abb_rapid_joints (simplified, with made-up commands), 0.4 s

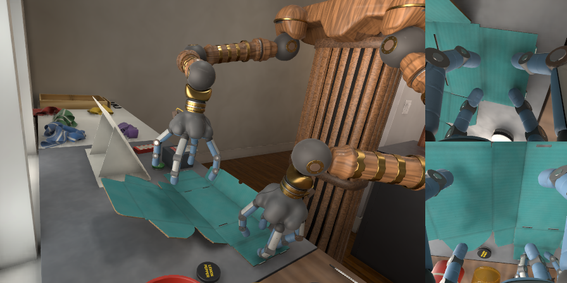R joints 23 78 -97 91 72 -81 -66, 715 -7 1015, 11 0 -99, -71 70 -7, 160, tips 0 -90 179, 90 0 179, 0 90 179, -89 0 179. L joints 69 54 -101 106 65 -80 -4, 585 236 890, 0 -29 -96, -73 66 -20, 69, tips 0 44 178, 44 0 179, 0 -44 179, -43 0 178. Torso joints 476. Base. Camera 1061 599 1323, -57 -77 -29, -82 56 11
T_ROB_R: MoveAbsJ [23.2,78.0,-97.1,90.8,71.9,-80.9,-65.8], v10, fine, tool0;
T_ROB_R: g_MoveTo 160.3;
T_ROB_R: Set_thumb [0.0,-90.3,179.1];
T_ROB_R: Set_index [89.8,-0.3,179.0];
T_ROB_R: Set_middle [0.2,89.6,178.5];
T_ROB_R: Set_ring [-89.5,0.4,179.3];
T_ROB_L: MoveAbsJ [69.1,53.9,-101.2,105.8,65.5,-79.6,-4.4], v10, fine, tool0;
T_ROB_L: g_MoveTo 68.7;
T_ROB_L: Set_thumb [0.0,44.0,178.3];
T_ROB_L: Set_index [44.3,0.0,179.1];
T_ROB_L: Set_middle [0.0,-44.3,179.1];
T_ROB_L: Set_ring [-43.5,-0.3,178.5];
Set_torso [476.1];
Set_base [0.0,0.0,0.0];

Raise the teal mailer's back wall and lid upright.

T_ROB_R: MoveAbsJ [19.0,79.7,-95.2,77.0,70.8,-76.9,-74.4], v300, fine, tool0;
T_ROB_R: g_MoveTo 160.0;
T_ROB_R: Set_thumb [0.0,-89.4,178.7];
T_ROB_R: Set_index [89.7,0.1,179.4];
T_ROB_R: Set_middle [0.1,89.4,178.5];
T_ROB_R: Set_ring [-89.4,0.4,179.4];
T_ROB_L: MoveAbsJ [70.0,53.1,-101.8,105.2,65.3,-78.2,-5.9], v10, fine, tool0;
T_ROB_L: g_MoveTo 75.8;
T_ROB_L: Set_thumb [0.0,50.4,181.0];
T_ROB_L: Set_index [44.5,0.0,179.2];
T_ROB_L: Set_middle [0.0,-44.6,179.2];
T_ROB_L: Set_ring [-48.4,4.6,179.5];
Set_torso [474.6];
